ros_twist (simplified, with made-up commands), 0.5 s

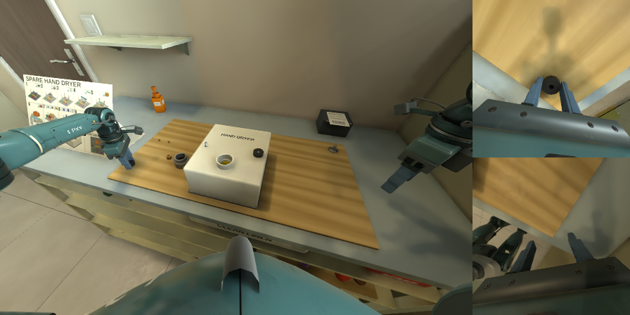R 342 -359 207, 0 0 -100, 47 -88 0, 64. L 565 450 26, 0 1 -100, -97 -26 0, 34. Base. Head 1 43. Camera 112 2 485, 73 1 -68, 2 -100 0

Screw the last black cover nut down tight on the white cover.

right_twist: {linear: {x: 0.000, y: 0.000, z: 0.000}, angular: {x: 0.00, y: 0.00, z: 0.00}}
right_gripper: {position: 0.064}
left_twist: {linear: {x: -0.001, y: -0.028, z: 0.035}, angular: {x: 0.00, y: 0.00, z: 0.15}}
left_gripper: {position: 0.027}
cmd_vel: {linear: {x: 0.000, y: 0.000}, angular: {z: 0.000}}
head: {pan: 0.00, tilt: 0.00}
